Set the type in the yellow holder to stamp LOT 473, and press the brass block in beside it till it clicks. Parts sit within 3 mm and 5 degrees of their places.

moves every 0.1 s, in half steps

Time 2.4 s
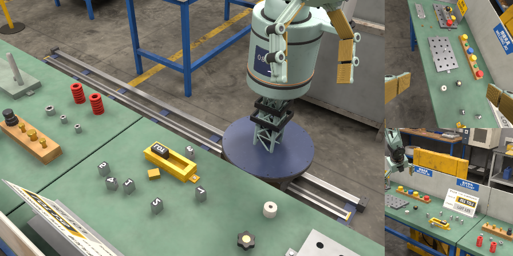C542 R551601394498581442413469461176e572450525

R500500500500500500460
R496500499500498500460
R489502497500496503460
R467510494502488510460
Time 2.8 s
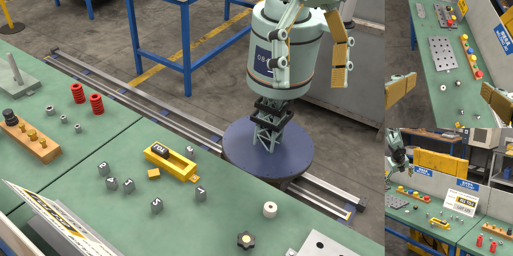C542 R550601393498581442415468459147e571450525

R445520489502476518460
R422528486503468525460
R415528488502466527460
R412526488502466530460
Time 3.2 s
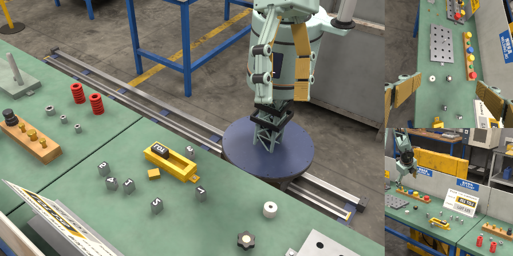C542 R534606391497582443433456440132e564453519

R409530491501464531460
R408530493501462531460
R405528495501462531460
R405530495501464531460
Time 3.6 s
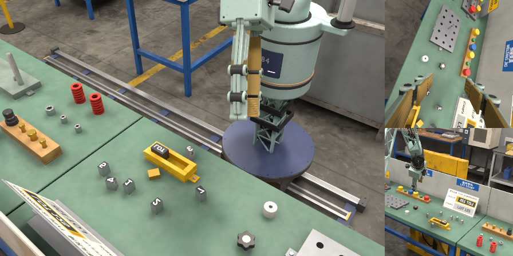C542 R515613389496582443462446425075e554457513

R409530497501464531461
R409528500501464534500
R408528501501464534500
R410528502501464534500
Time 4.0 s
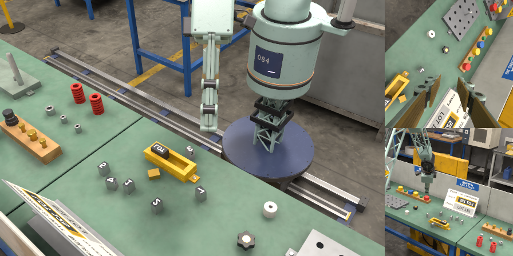C542 R497619389494581442496442419044e543462508

R411528504499462533500
R412530505501462534500
R411530507500464535500
R412528508500464535500
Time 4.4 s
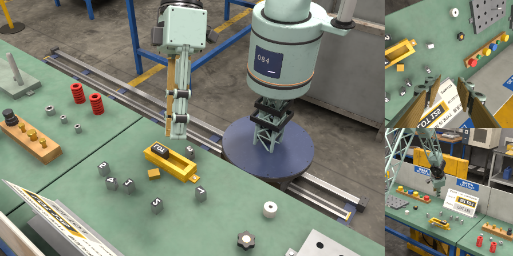C542 R478625391491580440532445423044e532468505

R415528511501464537500
R415528511501464537500
R417528512502464538500
R415532514501464540500
